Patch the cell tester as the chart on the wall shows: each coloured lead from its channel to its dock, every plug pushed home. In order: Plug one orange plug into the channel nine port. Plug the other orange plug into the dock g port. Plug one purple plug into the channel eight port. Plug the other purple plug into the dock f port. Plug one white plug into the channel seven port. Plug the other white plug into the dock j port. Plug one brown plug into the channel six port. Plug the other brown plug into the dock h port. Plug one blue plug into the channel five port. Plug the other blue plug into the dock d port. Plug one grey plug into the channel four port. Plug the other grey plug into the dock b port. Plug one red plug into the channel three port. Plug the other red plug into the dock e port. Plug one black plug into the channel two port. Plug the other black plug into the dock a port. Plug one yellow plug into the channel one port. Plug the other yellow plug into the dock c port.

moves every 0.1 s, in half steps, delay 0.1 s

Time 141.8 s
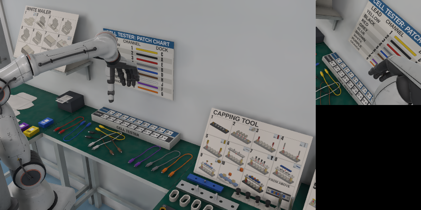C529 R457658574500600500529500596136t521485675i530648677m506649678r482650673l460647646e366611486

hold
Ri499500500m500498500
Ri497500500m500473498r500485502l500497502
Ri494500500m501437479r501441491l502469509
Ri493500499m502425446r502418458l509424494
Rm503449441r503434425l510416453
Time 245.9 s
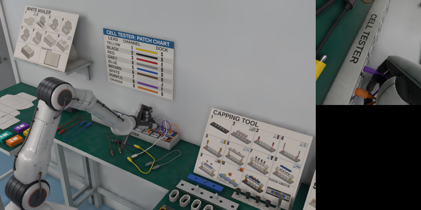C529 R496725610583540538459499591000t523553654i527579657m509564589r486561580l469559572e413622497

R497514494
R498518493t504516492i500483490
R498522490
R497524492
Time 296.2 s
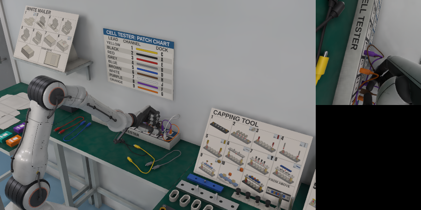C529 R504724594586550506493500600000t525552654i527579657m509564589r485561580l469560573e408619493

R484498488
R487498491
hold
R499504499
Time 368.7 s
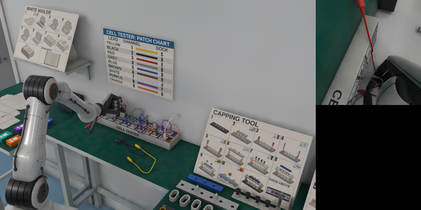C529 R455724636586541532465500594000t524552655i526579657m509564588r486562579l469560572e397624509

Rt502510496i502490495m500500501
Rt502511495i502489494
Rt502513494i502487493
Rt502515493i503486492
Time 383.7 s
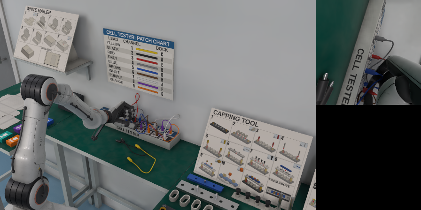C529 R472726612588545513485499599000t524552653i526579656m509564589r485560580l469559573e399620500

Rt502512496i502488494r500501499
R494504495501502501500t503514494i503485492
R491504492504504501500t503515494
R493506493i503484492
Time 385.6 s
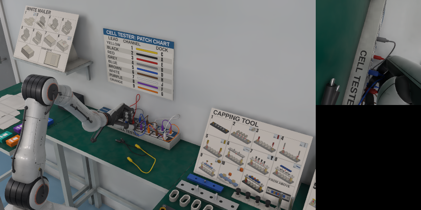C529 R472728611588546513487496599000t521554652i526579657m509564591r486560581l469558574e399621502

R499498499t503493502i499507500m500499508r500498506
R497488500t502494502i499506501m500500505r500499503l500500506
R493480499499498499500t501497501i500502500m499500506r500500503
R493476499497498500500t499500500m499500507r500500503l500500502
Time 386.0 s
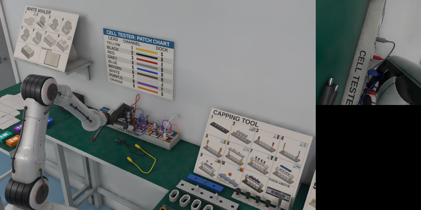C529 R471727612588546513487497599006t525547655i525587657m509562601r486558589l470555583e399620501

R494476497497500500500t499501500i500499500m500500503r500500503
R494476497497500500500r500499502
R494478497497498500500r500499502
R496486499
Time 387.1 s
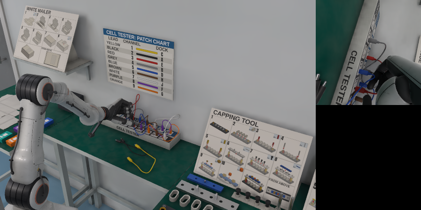C529 R469721611588546513485500599006t524547655i525586657m509562606r486557594l469555585e397618496

R500502497t500504500i500494500
Rt500503500i501494500
R500500500t500503500i501494500
Rt500504499i501494499
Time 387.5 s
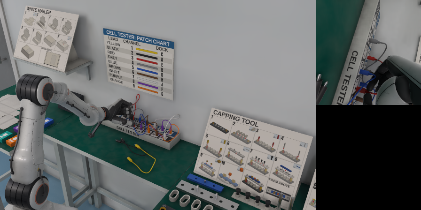C529 R469722611588546513485500599000t524552655i526581657m509562606r486557594l469555585e397618497

Rt500500499i500498499
Rt501506497i501493496m500500498r500500498l501500498
Rt502513493i502487492m500499495r500500496l501501496
R498500496t503517491i504483490r500500496
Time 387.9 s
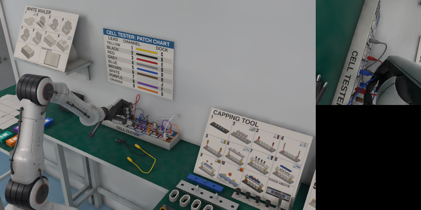C529 R469722611588546513485500599000t524554655i526577657m509562605r486557593l470555584e397618497

R498502496m500500495r500500496l501501496
R498506496i503485491m500500495r500500496l501501496
R498510496m500500496r500501496
R497514497m500500496r500501496l500501497
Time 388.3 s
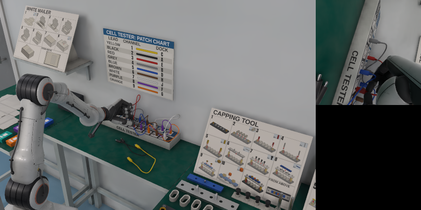C529 R469722611588546513486500599000t524554655i526576657m509561598r486557587l470557579e397618497

R497518494i501484490m500500496r500501496l500501497
R495518493m500500496r499501496l500501497
R495516493m500501496l500501497
R495516493r499502498
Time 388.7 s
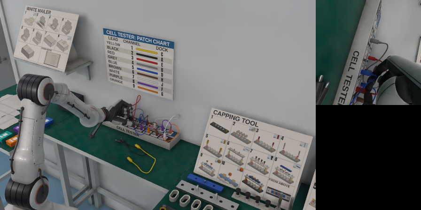C529 R469723611588545513486499599000t524555654i529576657m509561593r486558582l470558575e397618498

Rm500502498r500502498l500501498
hold
hold
R497512494t502514493i500486491m500500501r499501501l501499501
R498508496t501506496i499494494m500499506r500499505l502497503
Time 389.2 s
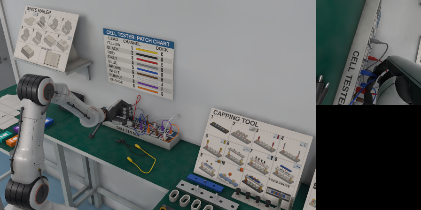C529 R469723611588545513486499599000t524555654i529576657m509564590r486560579l469560572e397618498

R500502497t501496500i499507499m500499508r500497512l501498506
R500498500t502492501i499511501m499499513r500499508l501498507
R500494500t501491501i498511501r500499504l500499505
R499486499503500500500t500495501i498505501m500500503r500500503
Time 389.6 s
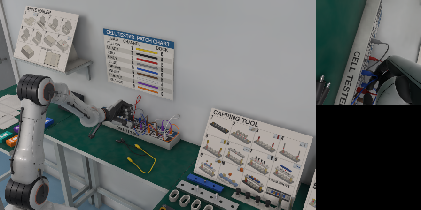C529 R469723611588546513486500599003t525549655i526585657m509562602r486558590l470556580e397618498

R490466496509500508500t500499500m500500502l500500502
R477448492515500522500i500499500r500500503l500500502
R466446487517502540500l500500503
R455458483518502552500
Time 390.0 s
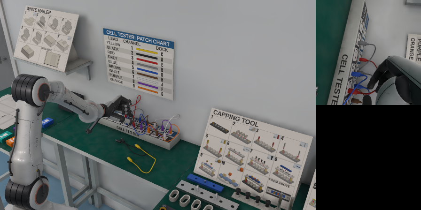C529 R466716611582555517486491599007t524547655i525588657m509562605r486558593l469556582e395616492

R454474482515504555500
R460484479511504553500l501499501
R467492480505504548500
R475496483502502540500
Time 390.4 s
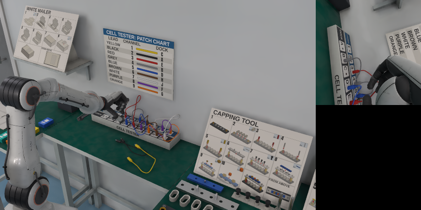C529 R455712607556580521495478597007t525547655i525587657m509562605r486557594l470555585e392612479

R481498488501500528500
R491502486499502521500
R495504487498504517500
R495504487498502514500
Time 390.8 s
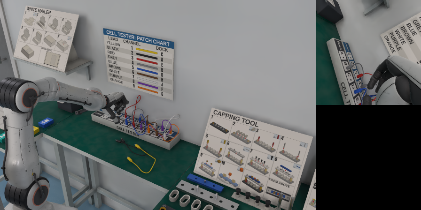C529 R451712604539590521501477597007t525547655i525587657m509562605r486557594l470555585e391611475

R494504486496504519500
R495506479497508530500
R503512470496512543500
R514518464496518551500
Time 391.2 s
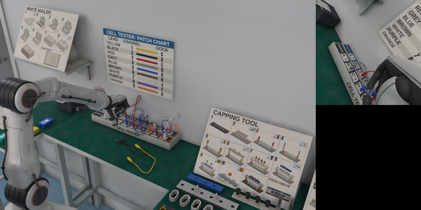C529 R448714601523596518510480597007t525547655i525587657m509562605r486557594l470555585e392611474

R525524461494522554500
R535528459492524550500
R539532460490524543500
R534534463491518530500
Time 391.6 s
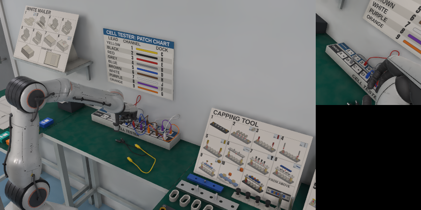C529 R453720592488599512531493595007t525547655i525587657m509562605r486557594l470555585e397612478

R523530469494510516500
R511516483497504506500
hold
hold
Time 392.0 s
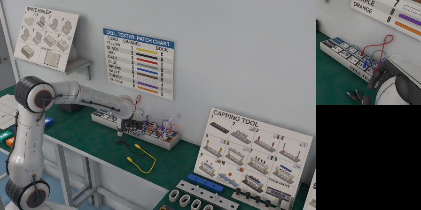C529 R456725587477597510538500592007t525547655i525587657m509562605r486557594l470555585e402614481

R474518514t500498500i500501500
R453540527499500499500
R451550526t500499500
R465544517500500497500
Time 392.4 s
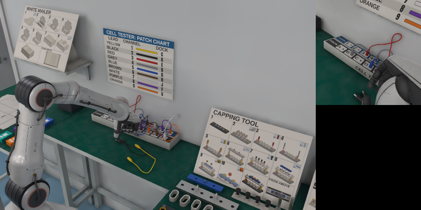C529 R450731591477597509538501592009t524545655i525588657m509562605r486557594l470555585e402614483

R478538512
R486534506
R492530503
R497524500
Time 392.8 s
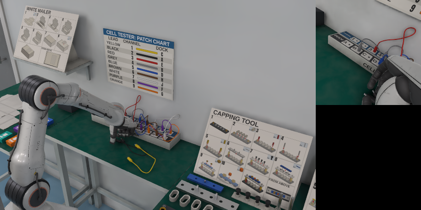C529 R446740593478597508538501592009t524545655i525588657m509562605r486557594l470555585e403616487

R501512499
R504502496
R511498491
R517498488
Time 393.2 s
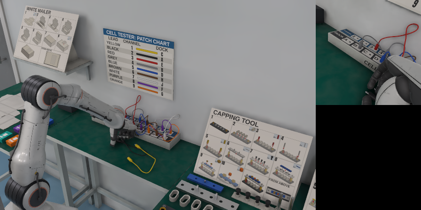C529 R446742593478597509538500592009t524545655i525588657m509562605r486557594l470555585e404616488

R521498486
R521500486
R512502492
R503504497
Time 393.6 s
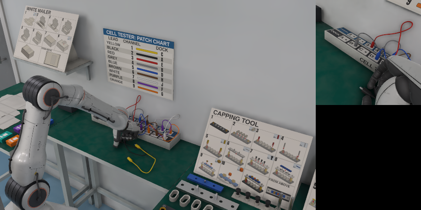C529 R450742590478597509538500592009t525545655i525588657m509562605r486557594l470555585e406616488

hold
hold
R499502499t500503500i500497500
R499500499t500505500i500495500
Ri500495500
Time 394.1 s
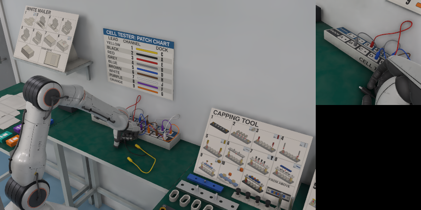C529 R451742590478597509538500592008t525546654i525588657m509562605r486557594l470555585e406617488

Rt500503500i501495500
Rt500502500i501495500
Rt499502500i500495500
Rt500500499i500499499
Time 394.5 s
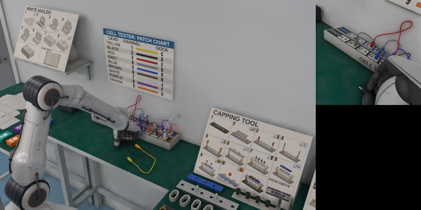C529 R451742590478597509538500592000t525551654i526581657m509562605r486557594l470555585e406617488

Rt501504498i501495497m500500497r500500497l500501497
Rt501508496i501492495m500499495r500500496l501500496
R501498499t501509496i501491495m500500495r500500496l501501496
R501494499t501510496i501491496m500500495r500500496l501501496
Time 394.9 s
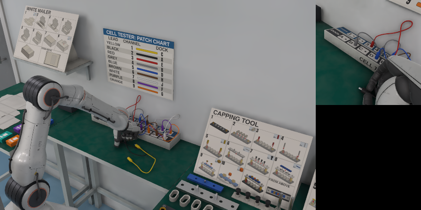C529 R450743590478597509538500592000t524551653i526579655m509561601r486557590l470556581e406617488

R499488499m500500496r500500496l501501496
R499476499t502510496m500500496r500501496l500501497
R499466499t501507498i501494498m500500496r500501496l500501497
R501462499t501504499i500497499m500500496r499501496l500501497
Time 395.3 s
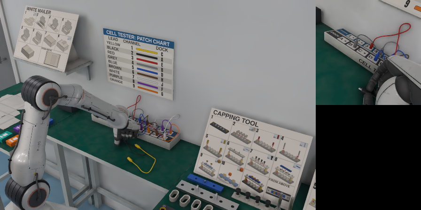C529 R450739590478597509538500592000t524552654i526579656m509562596r486558585l470557577e405616487

R500466497m500500496r499501496l500501497
R499480499i501496498m500501496l500501497
R499492499r500502498l500501498
Rm500502498r500502498
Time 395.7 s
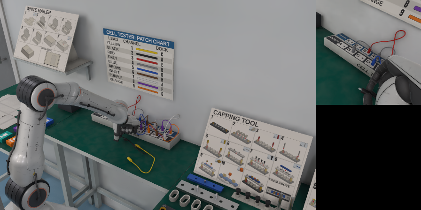C529 R451734590479597509538500592000t524551654i526579657m509562590r486559581l469559573e403615484

hold
hold
hold
R466496507500494500500t502506497r499501499
R430494517500486500500i501495497
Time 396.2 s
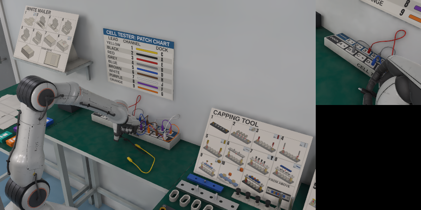C529 R451734590478597509538500592000t524551654i526579657m509564589r486560580l469559572e403615484

R396490524501480499500t502507497i501494497
R385480524503478497500t501506497r500501500
R400444514508480497500t500505498i500495498
R429404500517486494500t501507497i501494497
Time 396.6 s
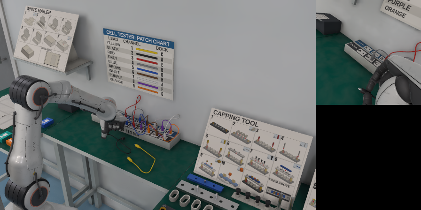C529 R430732595479598506526499597000t525552654i526579656m509564589r485561579l469559572e397613482

R460378487522492491500t501508496i501493496
R479370481524496489500t501510495i501491495
R488364478525500488500t501511495i502490495
R488364478525500488500t501512494i502489494
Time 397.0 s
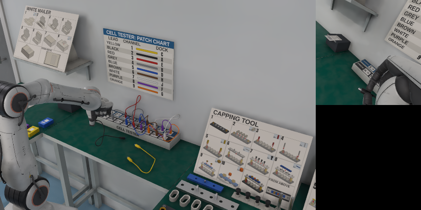C529 R420708594486597520518483597000t525552654i526579656m509564589r486561580l469559572e386610463

R488368478524498486500t502513494i503488494
R488368481521496484500t502514493i503487493
R485370481515494475500
R481380482507494469500
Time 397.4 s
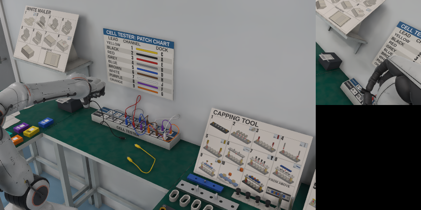C529 R418678590497593537514463592000t526553654i528579656m509564589r486561580l469559572e376613444

R464398486504492466500
R450426489500490467500
R433454493497486468500
R425476496496486469500
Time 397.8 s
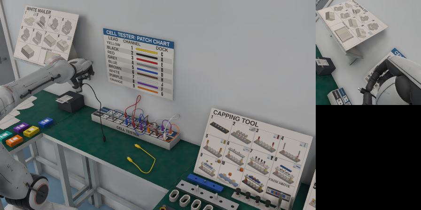C529 R411657588517589542499458591000t526553654i528579656m509564589r486561580l469559572e375616431

R438498505495488470500
R455512516495490470500
R486530530493496469500
R513542539493502469500t501510495i500491495r500500499
